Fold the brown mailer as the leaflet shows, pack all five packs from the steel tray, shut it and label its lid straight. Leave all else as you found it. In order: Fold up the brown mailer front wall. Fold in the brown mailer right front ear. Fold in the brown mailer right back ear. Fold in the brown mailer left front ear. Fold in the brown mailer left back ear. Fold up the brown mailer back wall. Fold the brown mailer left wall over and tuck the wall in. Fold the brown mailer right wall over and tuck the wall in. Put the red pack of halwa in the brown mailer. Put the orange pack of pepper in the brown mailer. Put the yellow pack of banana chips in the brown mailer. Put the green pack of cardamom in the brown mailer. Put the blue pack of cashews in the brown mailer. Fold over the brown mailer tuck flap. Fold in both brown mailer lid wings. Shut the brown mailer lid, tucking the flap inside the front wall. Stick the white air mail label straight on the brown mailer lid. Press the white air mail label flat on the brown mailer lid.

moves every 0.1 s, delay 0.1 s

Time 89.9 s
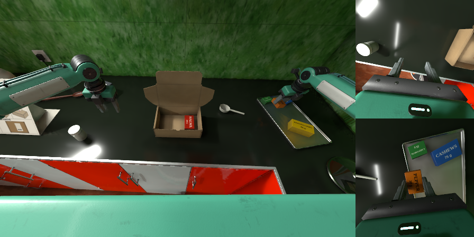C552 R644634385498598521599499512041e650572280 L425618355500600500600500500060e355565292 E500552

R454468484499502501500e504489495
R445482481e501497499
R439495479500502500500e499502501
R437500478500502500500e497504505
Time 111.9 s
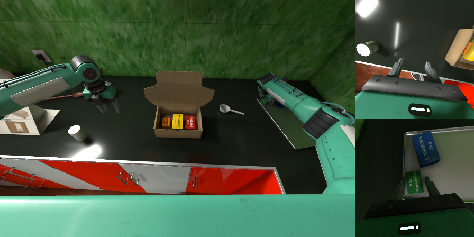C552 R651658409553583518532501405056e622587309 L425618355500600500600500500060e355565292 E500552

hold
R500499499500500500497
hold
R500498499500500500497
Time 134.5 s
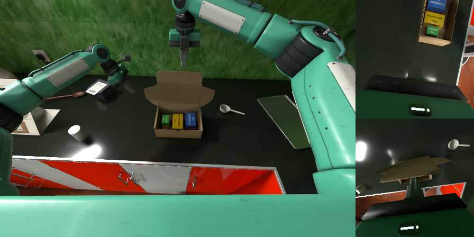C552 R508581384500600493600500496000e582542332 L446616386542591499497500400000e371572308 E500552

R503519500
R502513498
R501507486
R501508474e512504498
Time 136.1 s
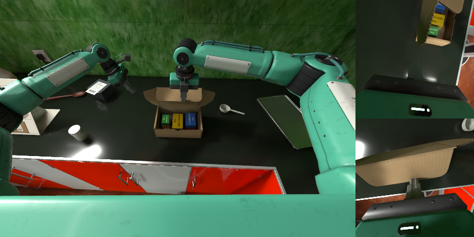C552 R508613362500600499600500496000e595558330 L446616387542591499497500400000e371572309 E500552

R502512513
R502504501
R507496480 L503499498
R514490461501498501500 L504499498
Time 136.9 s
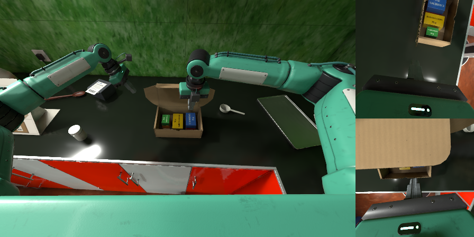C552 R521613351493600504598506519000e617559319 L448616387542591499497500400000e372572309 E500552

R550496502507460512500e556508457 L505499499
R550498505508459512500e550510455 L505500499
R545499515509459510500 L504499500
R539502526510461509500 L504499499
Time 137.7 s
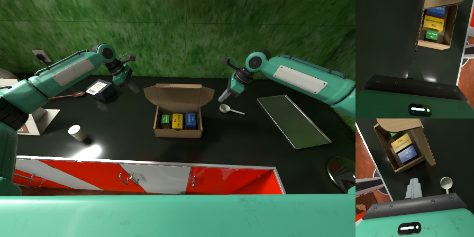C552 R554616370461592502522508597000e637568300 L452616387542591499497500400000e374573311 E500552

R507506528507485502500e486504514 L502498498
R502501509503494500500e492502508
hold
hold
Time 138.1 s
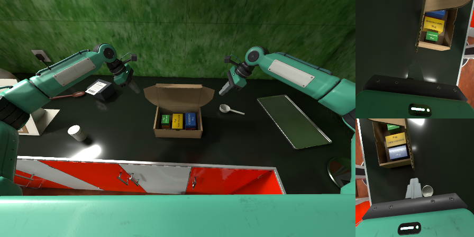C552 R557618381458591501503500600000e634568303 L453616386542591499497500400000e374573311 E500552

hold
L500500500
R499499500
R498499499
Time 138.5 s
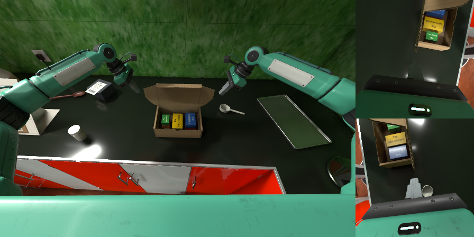C552 R557618381458591501503500600000e634568304 L453616387542591499497500400000e374573311 E500552

hold
hold
R500499499
hold
R496499499 L504499499
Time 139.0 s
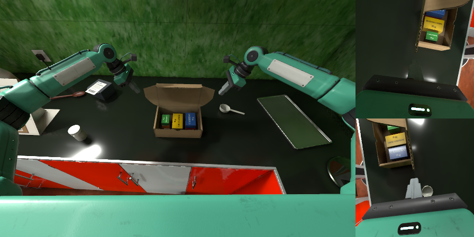C552 R556618381458591501504500600000e634568304 L453616387542591499497500400000e374573311 E500552

R488498497500501500500 L512499500500501500500
R484497497 L516499500
R486498498 L513499500
R491499494 L508499494
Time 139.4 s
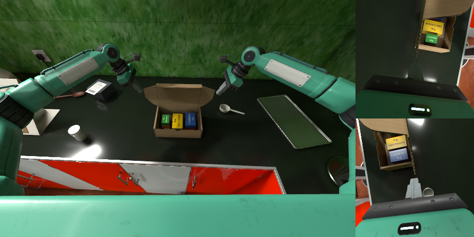C552 R551617380458591502504500600000e632568306 L458616387542591498496500400000e377573313 E500552

R495500485 L504500484
R493501476 L506501475
R490502471 L507502471
R486503472 L512502471e492502492
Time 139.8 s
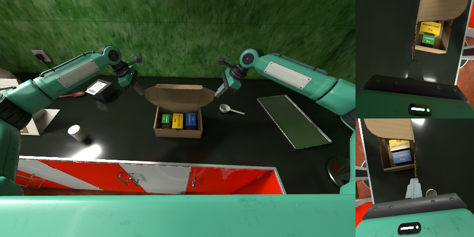C552 R549618374459591502505500600000e635569302 L459616380542591499496500400000e372574310 E500552

R480503476 L518502473e497501497
R476502481 L523502478e503502502
R473501487 L527501484
R470499493 L530499491
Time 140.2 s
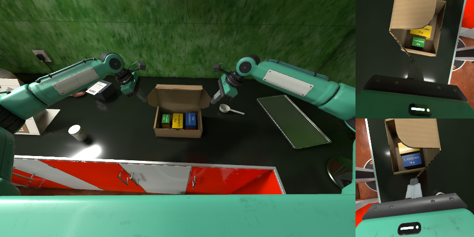C552 R541618365458591502505500600000e634570304 L466617370542591499496500400000e373575310 E500552

R469498499e480499519 L532497498
R475497503 L526496502
R487497502 L513497501
R504498498 L496498498
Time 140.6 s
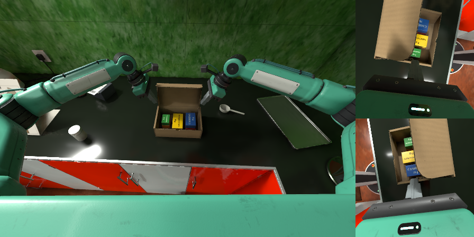C552 R529618365458591501504500600000e628569309 L478617369542591498496500400000e379575314 E500552

R522499495 L478499497
R534500494 L466500496
R537501494 L463501496
R534500499501498500500 L465500500501503500500e483496485
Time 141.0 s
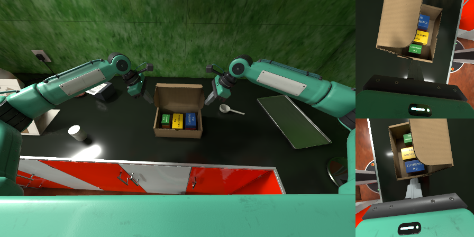C552 R540618363458591502504500600000e636569301 L467617368542591498496500400000e371575308 E500552

R529499507503493500500 L471499508503507500500
R519497515505489500523 L482497517505511500523
R505496522507486500500e491497511 L496497523507515500500
R495495526508484499540 L506495525508516500534
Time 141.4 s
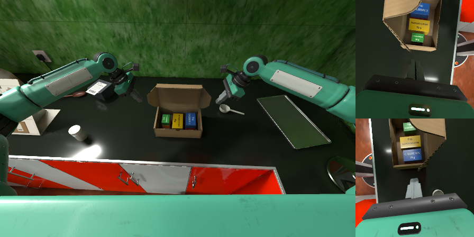C552 R550618368458591502492494600016e637569300 L457616374542591498483506402022e370574308 E500552

R493495526508483499523 L509495525508516500500
R494494520507486500500 L507495520506513500500
R497496508 L504496509503507500500
R499498500
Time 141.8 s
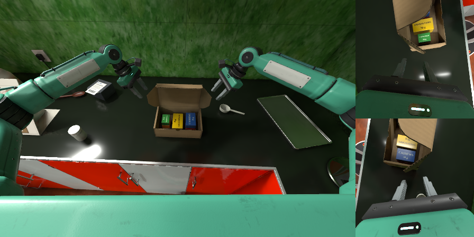C552 R548616378457590502470484594046e632568305 L460614383542590498462515409046e377574313 E500552

hold
hold
hold
R491500500 L509500500
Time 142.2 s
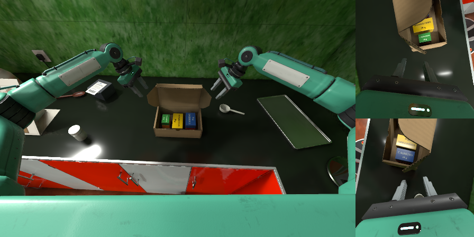C552 R548615378458590502471484594046e632568306 L461614383542591498462516409046e376574313 E500552

R482500500 L518500499
R479499499 L522500499e513499510
R479499499500501500500 L522499499501501500500
R480499498 L521499497
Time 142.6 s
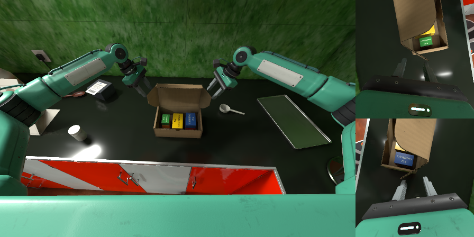C552 R542616378458591502471484594046e629569308 L467614383542591498462516409046e380574315 E500552

R479499497 L522499496
R479500495 L521499494
R480501493e490498508 L520501491
R488506487e496501503 L512506486
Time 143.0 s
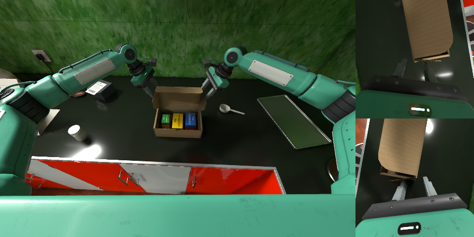C552 R532616377458591502471484595047e623569313 L477614381542591498461516409046e385574319 E500552

R494510482 L505511481
R498514480 L501514479
R499516481 L500516481
R499519484 L499519484
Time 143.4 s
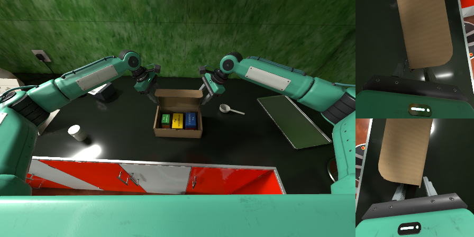C552 R529621370458591503472484594047e626572310 L479619374542591498461516409047e382577316 E500552

R500522487 L499521487e497509495
R500524491 L499523491e498508496
R501525494 L498525494
R504524496 L496524495
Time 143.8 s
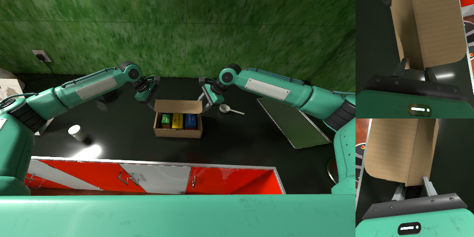C552 R529630366457590503471484594047e627576308 L479629370542591498461516409047e380581314 E500552

R509519497 L492520497
R519498497 L482500503
R527473496e517485488 L474481511
R518458489e516478490 L484475522
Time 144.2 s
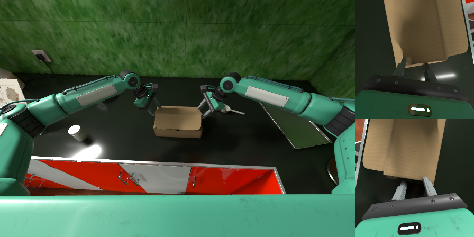C552 R534635364458591502471484594047e630577305 L475634370543590498461517410046e378583311 E500552

R502455482 L499480531
R487458478501501499500 L513488536
R476464478502502498500 L522494538500502501500
R470473482505506496500 L526500532503510504500
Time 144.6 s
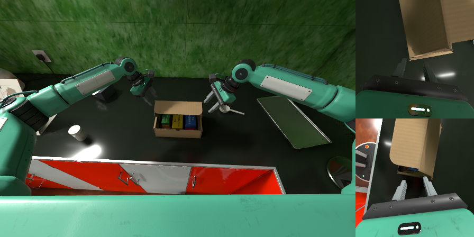C552 R534615357459591504473483595046e634568304 L474626385542591498461516409046e388579320 E500552

R468481487508510493500 L528503525507519508500e548491527
R471489492509511492500 L526505514509526510500e544488523
R474495496510512492500 L523506505510530511509
R476499498510512492500 L520508500511531512500
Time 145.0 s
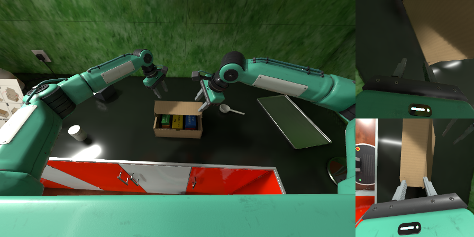C552 R521608352470593521484474595046e624562313 L486628394530595495432518428048e406575329 E500552

R477500499510512491500e464490525 L518508497511531512517
R478500500511512491500 L517508495511531512500
R477499500511512491500 L517507495510532512517
R478500499510512492500 L517508495510531512500
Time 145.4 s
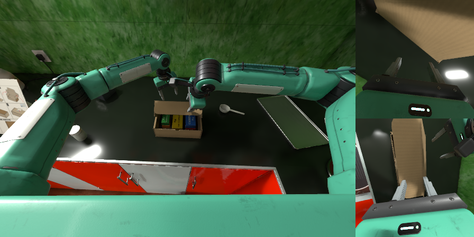C552 R511609353489591540497460592046e608559324 L494632393511599501405511472083e417572332 E500552

R479499500510511492500 L516508496510528511500
R487499499506507495500 L510504497506517506500
L503500498502506502500e506496502
hold
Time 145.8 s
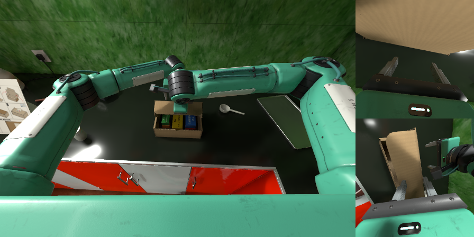C552 R505608353503587550505450586046e596557329 L500635391501599511400500506090e422570333 E500552

hold
hold
hold
hold
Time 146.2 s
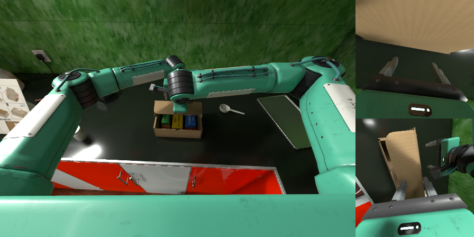C552 R505608353503587550505450586046e596557329 L500634391500599511400500506090e422570333 E500552

L499499498
hold
hold
hold
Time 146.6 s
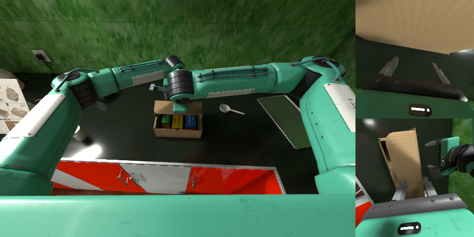C552 R505608353503587550505450586046e596557329 L500635391500599511400500506090e422570333 E500552

R499499501 L499508495497500500500
R499499503500500500497 L499517491495500500500
R499498504 L499520490496500500500
R499498504 L498519492497500500500
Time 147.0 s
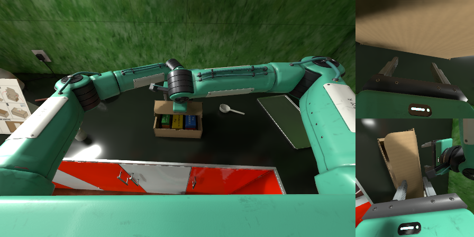C552 R504608354503587550505450587043e596557329 L500641389500600505400500506090e422574333 E500552

R499498503 L498520494
R499500502 L500518496
R499509500 L500510497
R499520496
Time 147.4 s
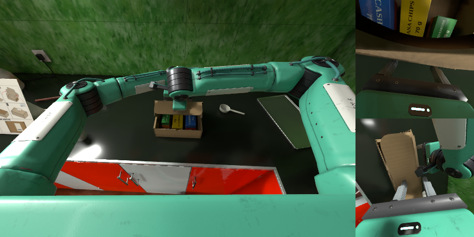C552 R504610356503587550505450586043e595558329 L499648387500600504400500506090e423578332 E500552

R499526494e498512500
R500526494
R500525496
R500524497
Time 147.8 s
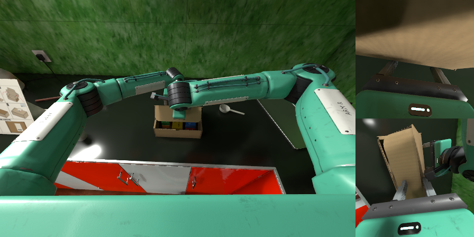C552 R504621354503587550505450587043e595564329 L499648387500600504400500506090e423578332 E500552

R500523498
R500522498
R500520497
R500518496498500500504
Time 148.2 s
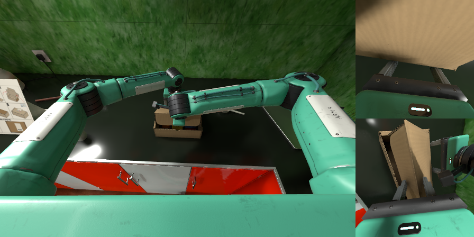C552 R504631353503587550505450587044e594570329 L499648387500600504400500506090e423578332 E500552

R500516494492500500500
R500514493487500500508
R500511492483500501500
R500510489479500501504
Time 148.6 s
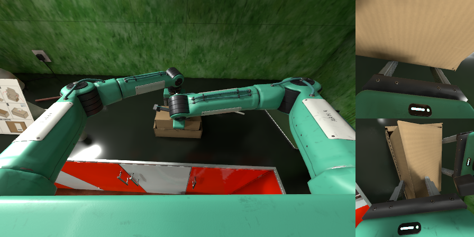C552 R504637350502594534505466594056e595573328 L499648387500600504400500506090e423578332 E500552

R500513489481500501500
R499517491486500501500e498509499
R500517495492500500500
R500515497
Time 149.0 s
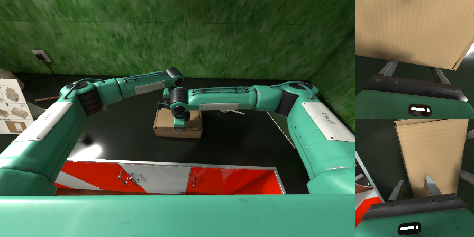C552 R503643347501599513506487599060e594576327 L499648387500600504400500506090e422578332 E500552

R500509498
hold
L500500499
hold
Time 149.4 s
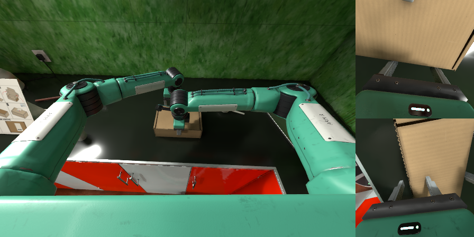C552 R503645347501599513506487599060e594577327 L499648387500600504400500506090e422578332 E500552

hold
hold
R501482497 L500477504
R503463498498501500496 L498455508500498500500e501477505
R514462508497503501500 L489450510501489497500e489476502
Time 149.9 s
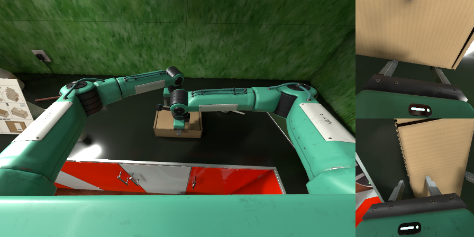C552 R504642346501599513506487599060e595576327 L499645388500600504400500506090e423576332 E500552

R526475519495504501481 L477458510502479493492e474484497
R532487527493505500500 L463470512502467490500e461494491
R534495531493506500482 L454481511502459487500e452502485
R535499532493506500500 L450487510502455485500e448504480
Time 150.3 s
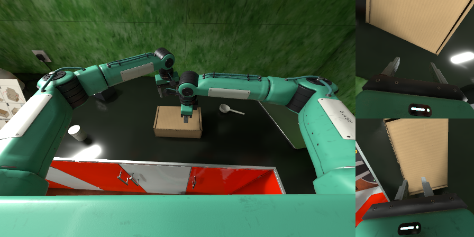C552 R515631356501600504512496599027e604569324 L487626394510599509407512466082e404569329 E500552

R536499530493505500482 L450487509501455484492
R536498529494505501500 L455488507500460485500
R534498528494506501500 L460490505499464485500
R521500517 L458492505498462483500
